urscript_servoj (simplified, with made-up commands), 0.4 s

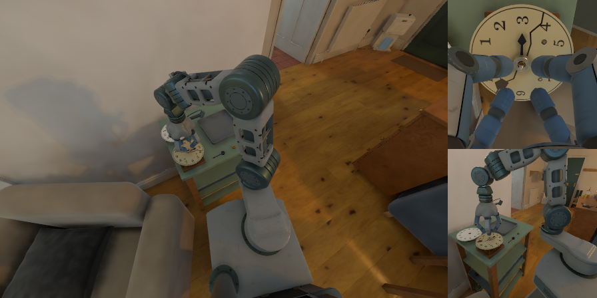R joints 0 -47 7 115 0 58 -107, 450 245 136, 0 0 -100, -90 43 0, 34, tips 0 -26 157, 26 0 157, 0 26 157, -26 0 157. Torso joints 502. Base. Camera 10 151 712, 55 -10 -83, -17 -98 0
servoj([-0.0040, -0.8254, 0.1294, 2.0001, 0.0025, 1.0133, -1.8743])
rq_move(202)
set_thumb([0.000, -0.026, 0.157])
set_index([0.026, 0.000, 0.157])
set_middle([0.000, 0.026, 0.157])
set_ring([-0.026, 0.000, 0.157])
set_torso([0.502])
set_base([0.000, 0.000, 0.0000])

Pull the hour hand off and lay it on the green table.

servoj([-0.0084, -0.8234, 0.1372, 1.9953, -0.0014, 1.0058, -1.8695])
set_thumb([0.000, -0.026, 0.158])
set_index([0.027, 0.000, 0.157])
set_ring([-0.027, 0.000, 0.157])
set_base([0.000, 0.000, -0.0003])
